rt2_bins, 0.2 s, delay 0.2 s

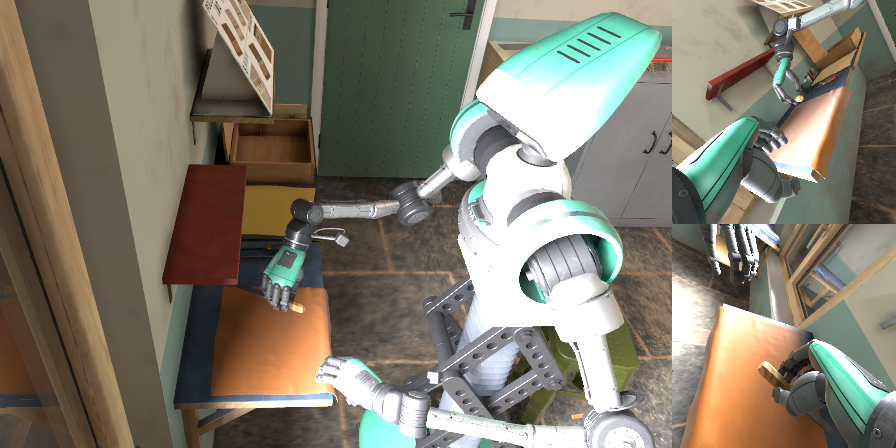R 475 -35 83, 1 0 -100, 48 88 1, 13, tips 16 33 123, 21 62 125, 5 61 125, -12 56 121, -27 58 109. L 361 191 74, 31 -36 -88, -57 67 -47, 54, tips 14 -12 124, 21 -81 125, 4 -82 125, -13 -82 122, -27 -85 109. Base. Camera 488 904 1063, -9 -78 -62, -100 6 7

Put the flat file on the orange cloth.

0 127 157 118 127 129 110 255 128 128 128 128 128 128 128 128 128 128 127 127 128 128 128 128 128 128 128 128 128 110 128 128 128 128 128 128 128 128 128 128 128 128 128 128 128 128 128 128
